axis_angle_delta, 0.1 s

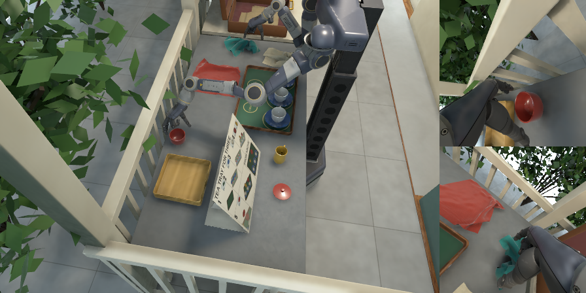R 362 -286 151, 0 0 -100, 100 -1 0, 62, tips 15 -6 124, 15 99 125, 6 44 74, -10 40 66, -21 39 60. L 667 414 90, -21 36 -91, -87 -49 0, 96, tips 15 12 123, 24 -106 124, 7 -106 125, -10 -40 66, -22 -39 60. Base. Camera 321 1305 1270, 9 -57 -82, -99 -15 0

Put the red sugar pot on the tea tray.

right position: 0.0 0.0 0.0; gripper: 6.2; index: 0.0 -0.1 0.0; middle: 0.0 0.0 -0.1; ring: 0.0 0.0 -0.1; little: -0.1 0.0 -0.1
left position: 0.3 0.6 -1.7; rotation: 0.99 0.15 -0.08 0.5; thumb: 0.0 -0.1 0.0; index: 0.0 0.0 0.0; middle: 0.0 0.0 0.0; ring: 0.0 0.0 -0.1; little: 0.0 0.0 0.0
base: 0.0 0.0 0.0
